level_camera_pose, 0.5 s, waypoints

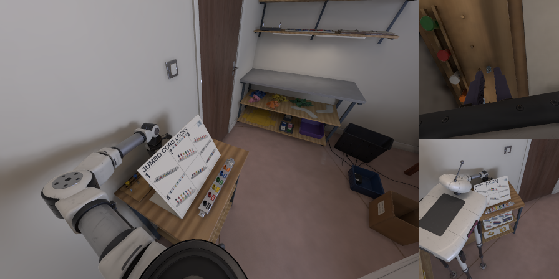R -274 628 520, 1 100 0, 88 -1 -47, 19. Base. Camera 675, 0 66 75, 100 0 0
R432657380501600500588499453019 B500500500

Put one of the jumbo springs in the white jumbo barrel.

R432661380501600500588499453019
